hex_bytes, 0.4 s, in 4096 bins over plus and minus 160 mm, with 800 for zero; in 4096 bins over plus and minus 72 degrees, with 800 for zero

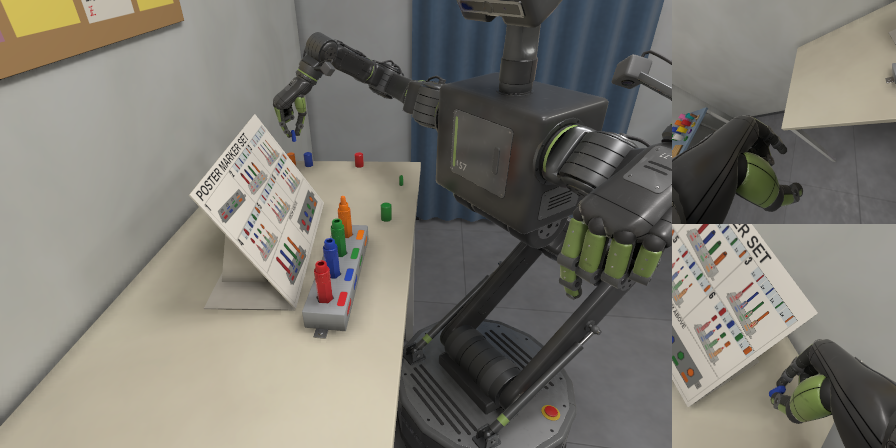R -150 406 1125, -1 100 1, -94 -1 -33, 0, tips 16 36 124, 16 58 125, 7 45 63, -10 42 56, -22 42 51. L 236 297 338, 0 100 0, 93 0 37, 27, tips 15 -17 125, 15 -75 125, 6 -44 74, -10 -41 66, -21 -39 59. Base. Camera 599, -4 53 85, 100 8 0

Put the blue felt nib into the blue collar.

C96733744800800800FFF8008008008008008008008008008008008008008008007FB802801800800800B73800800800800800800800800800800800800800800800800800800
